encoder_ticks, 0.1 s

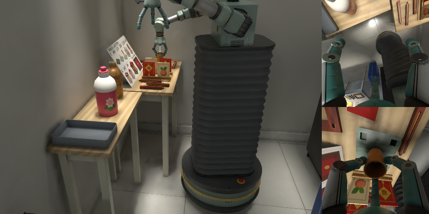R joints 68 78 -87 81 -116 84 10, 404 -588 855, 0 -1 -100, -86 51 0, 45, tips 0 -31 146, 26 15 146, -26 15 146. L joints 118 22 -90 96 -105 121 -56, 448 68 1202, 0 0 -100, 0 -100 0, 142, tips 0 82 147, 71 -41 147, -71 -41 147. Torso joints 400. Base. Camera 435 1537 1465, -1 -89 -45, -100 2 -2
2822,2939,1054,2973,723,3000,2164,45,0,-31,146,26,15,146,-26,15,146,3390,2303,1030,3138,856,3429,1408,142,0,82,147,71,-41,147,-71,-41,147,400,0,0,2048

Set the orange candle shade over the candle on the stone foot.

2812,2934,1053,2967,728,2985,2167,30,0,-16,141,8,5,138,-9,3,138,3390,2303,1030,3138,856,3429,1408,142,0,82,147,71,-41,147,-71,-41,147,400,0,0,2048
